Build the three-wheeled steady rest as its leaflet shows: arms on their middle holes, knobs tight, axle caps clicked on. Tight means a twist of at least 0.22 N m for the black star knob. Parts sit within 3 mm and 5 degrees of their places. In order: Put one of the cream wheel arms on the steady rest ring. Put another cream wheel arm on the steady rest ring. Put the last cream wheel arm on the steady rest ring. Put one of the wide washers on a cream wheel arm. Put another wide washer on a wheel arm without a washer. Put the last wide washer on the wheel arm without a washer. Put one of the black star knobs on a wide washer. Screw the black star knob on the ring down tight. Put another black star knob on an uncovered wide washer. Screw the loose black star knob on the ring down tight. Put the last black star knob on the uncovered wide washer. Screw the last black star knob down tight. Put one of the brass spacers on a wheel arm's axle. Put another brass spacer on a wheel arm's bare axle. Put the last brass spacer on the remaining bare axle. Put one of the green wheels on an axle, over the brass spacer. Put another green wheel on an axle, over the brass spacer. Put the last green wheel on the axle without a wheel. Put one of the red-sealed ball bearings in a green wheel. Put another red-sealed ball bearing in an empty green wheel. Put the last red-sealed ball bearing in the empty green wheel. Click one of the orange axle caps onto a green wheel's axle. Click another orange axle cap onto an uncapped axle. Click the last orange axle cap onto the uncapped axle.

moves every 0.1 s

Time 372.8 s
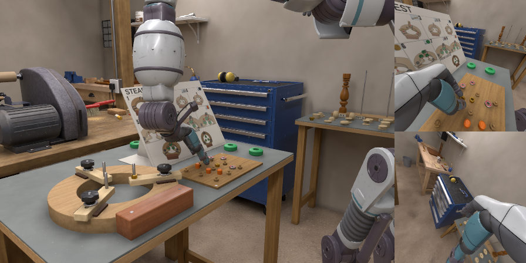C514 R632452628500600500496500600119t521486652i530630654m506630655e736448606 L504585492559581505509500400001t522456653i524425656m508445585e481436487

L500507500501500495500
L500506500501500496500
L499505500500500497500
L499505500500500497500
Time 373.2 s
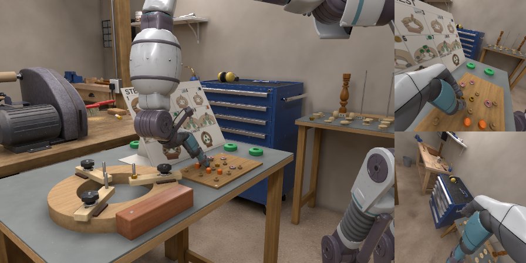C514 R633452628500600500496500600119t521486652i530630654m506630655e736448606 L504587492564576506509500400001t522456653i524425656m508445585e480441486

hold
L500503500500500499500
hold
Lt499495499
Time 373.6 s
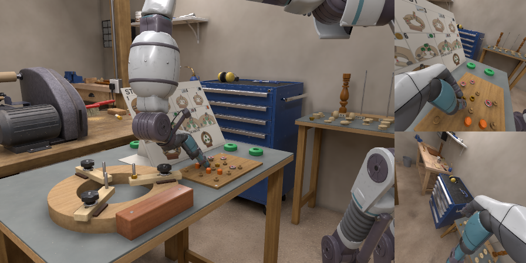C514 R633452628500600500496500600119t521486652i530630654m506630655e736448606 L504588492566575506509500400000t524456653i524426656m508445585e480443486

Lt498496499i501504498
Li501503499m500500499
Lt498497499i501503499m500500498
Lm500500497
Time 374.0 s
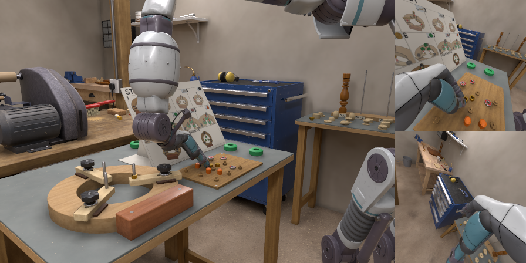C514 R633452628500600500496500600119t521486652i530630654m506630655e736448606 L504588492566575505509500400000t524452652i525433654m508445584e480443486

hold
hold
Lt497502500i499497500m500500502
Lt497509501i498490501m500502505
Lt497514501i498486501m500500509
